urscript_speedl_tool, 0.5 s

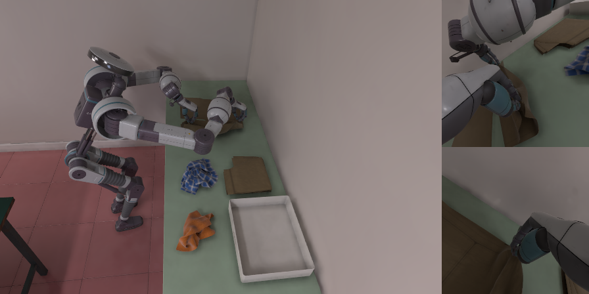R 202 1270 1651, 0 100 0, 99 0 13, 0, tips 22 56 150, 30 68 153, 6 68 153. L -131 1215 1531, -1 100 -1, -99 -1 -12, 0, tips 22 -51 152, 29 -68 154, 6 -64 153. Base. Camera 1371, 4 69 73, 100 -6 0

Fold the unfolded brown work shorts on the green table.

speedl(in_tool([0.066, -0.001, -0.045, 0.00, 0.00, 0.00]), a=5) # right
rq_move(255) # right
set_thumb([0.000, 0.000, 0.000]) # right
set_index([0.000, 0.000, 0.000]) # right
set_middle([0.000, 0.000, 0.000]) # right
speedl(in_tool([-0.111, 0.001, -0.069, 0.00, 0.00, 0.00]), a=5) # left
rq_move(255) # left
set_thumb([0.000, 0.000, 0.000]) # left
set_index([0.000, 0.000, 0.000]) # left
set_middle([0.000, 0.000, 0.000]) # left
set_base([0.000, 0.000, 0.000])
